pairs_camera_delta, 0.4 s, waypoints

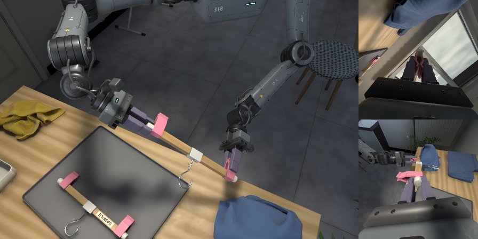R -88 20 703, 80 51 31, -16 68 -71, 20. L 160 155 806, -27 77 -57, 55 -36 -75, 21. Camera 1630, -3 -60 -80

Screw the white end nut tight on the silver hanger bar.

R: position x=+0 y=+1 z=+0 rotation rx=+20.0 ry=+12.5 rz=+7.8 grip=-10 | L: position x=+0 y=+0 z=-1 rotation rx=+0.1 ry=-0.8 rz=+0.0 grip=-21
